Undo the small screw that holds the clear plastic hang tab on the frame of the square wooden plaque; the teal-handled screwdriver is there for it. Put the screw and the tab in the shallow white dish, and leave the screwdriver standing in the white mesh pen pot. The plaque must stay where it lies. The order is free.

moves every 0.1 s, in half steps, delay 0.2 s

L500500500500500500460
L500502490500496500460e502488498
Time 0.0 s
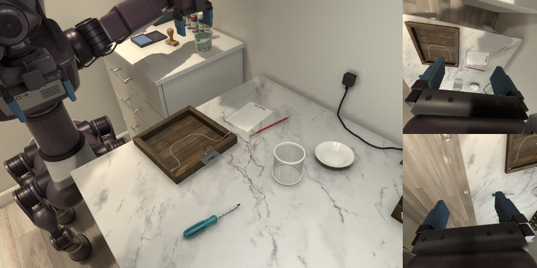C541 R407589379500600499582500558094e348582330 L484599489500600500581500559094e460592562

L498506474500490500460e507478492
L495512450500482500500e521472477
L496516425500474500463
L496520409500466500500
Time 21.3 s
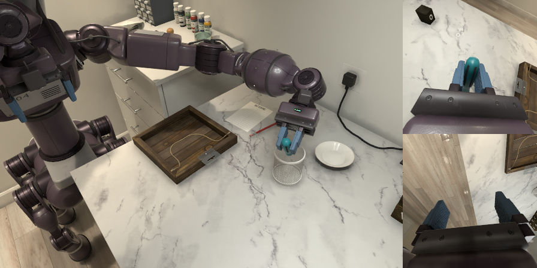C541 R407589379500600499582500558094e348582330 L535639382453550427416500554023e494618476

L503528505
L503516503
hold
hold
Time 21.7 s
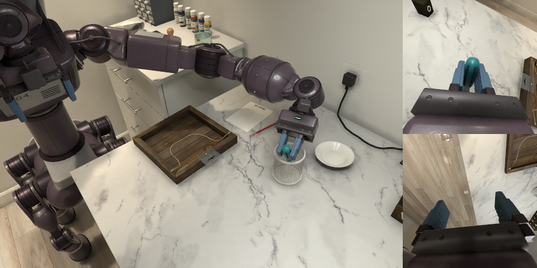C541 R407589379500600499582500558094e348582330 L536646383453550427416500554023e494622476

hold
L500500500500500500517
hold
L500500500
hold
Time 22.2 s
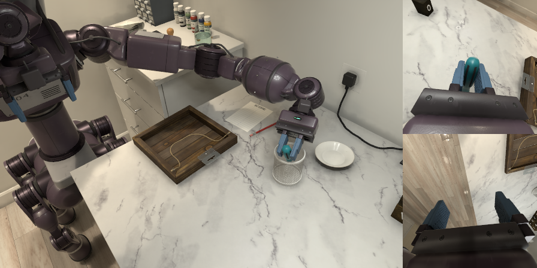C541 R407589379500600499582500558094e348582330 L536646384453550427416500554023e494622476

hold
hold
L500500500502500500500
L500502498511500493500
L498504498522500487500
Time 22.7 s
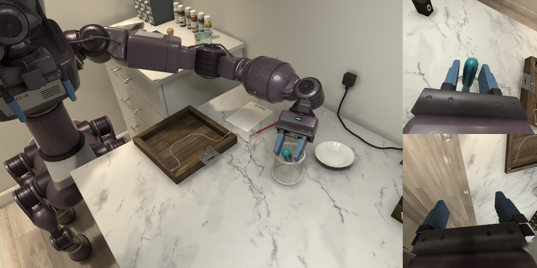C541 R407589379500600499582500558094e348582330 L536646384453550427416500554040e494622476

L497504497529500481500e506464499
L500506498532498479500
L500504498534498478500
L500506498534500480500
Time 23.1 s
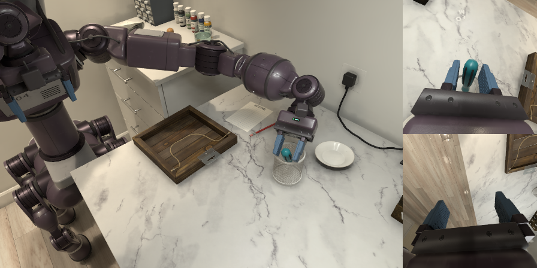C541 R407589379500600499582500558094e348582330 L536647383458563435416500554040e494618476

L500506500533500480500
L500504502532500479500
L501504504534500478500
L503504503534500480500
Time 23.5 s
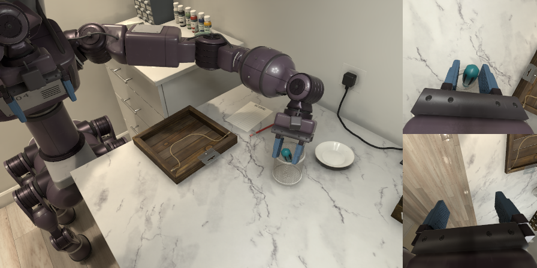C541 R407589379500600499582500558094e348582330 L536649383470583453415500553040e495612473

L503504503533500480500
L503504505532500479500
L504502507534500478500
L504502507534500480500
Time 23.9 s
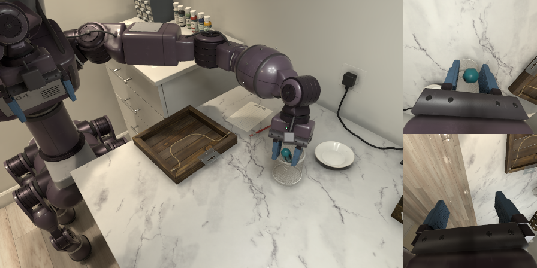C541 R407589379500600499582500558094e348582330 L536649384484596476416500554040e495607467

L504502507533500480500
L504502507532500479500
L506500507534500478500
L506500507534500480500e489486461
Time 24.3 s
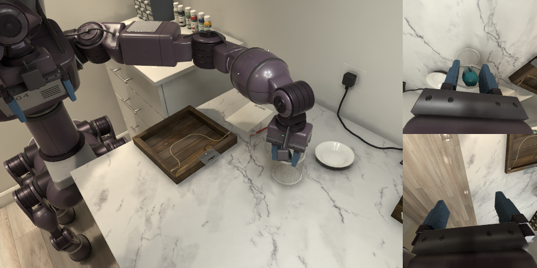C541 R407589379500600499582500558094e348582330 L537650385500600500416500554040e494605461

L503500505533500480500e487488462
L504498507532500479500
L503498505531500481500
L503500505527500484500
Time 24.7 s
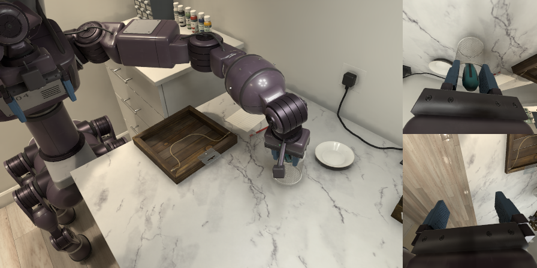C541 R407589379500600499582500558094e348581331 L538650387516596525416500554040e492602453

L502500502516500490500
hold
hold
hold
